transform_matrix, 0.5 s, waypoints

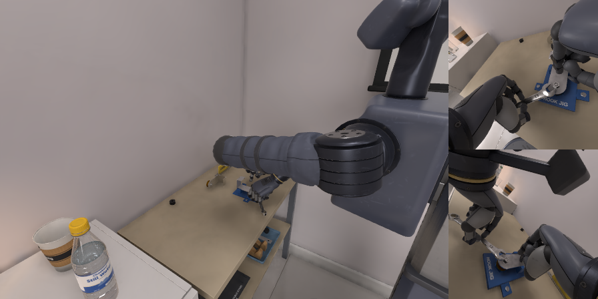R 521 -55 77, 18 48 -86, 31 80 52, 0, tips 21 44 80, 17 48 124, 6 44 74, -10 40 66, -23 39 60. L 434 -1 32, 15 -7 -99, -54 -84 -2, 2, tips 17 -34 106, 18 -57 109, 7 -44 66, -10 -41 59, -22 -41 54. Base. Camera -45 624 603, 68 -62 -39, -67 -74 -1
right matrix: -0.934 0.309 0.178 0.521 0.356 0.799 0.484 -0.055 0.007 0.515 -0.857 0.077; gripper: 0.000; thumb: 0.021 0.044 0.080; index: 0.017 0.048 0.124; middle: 0.006 0.044 0.074; ring: -0.010 0.040 0.066; little: -0.023 0.039 0.060
left matrix: 0.831 -0.536 0.148 0.434 -0.532 -0.844 -0.069 -0.001 0.162 -0.021 -0.987 0.032; gripper: 0.002; thumb: 0.017 -0.034 0.106; index: 0.018 -0.057 0.109; middle: 0.007 -0.044 0.066; ring: -0.010 -0.041 0.059; little: -0.022 -0.041 0.054
base: 0.000 0.000 0.000

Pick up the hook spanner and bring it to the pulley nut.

right ring: -0.010 0.041 0.067; little: -0.023 0.038 0.060
left matrix: 0.826 -0.527 0.199 0.434 -0.494 -0.847 -0.195 -0.003 0.272 0.063 -0.960 0.018; gripper: 0.000; thumb: 0.018 -0.037 0.105; index: 0.018 -0.055 0.108; middle: 0.007 -0.044 0.067; ring: -0.010 -0.041 0.060; little: -0.021 -0.041 0.054
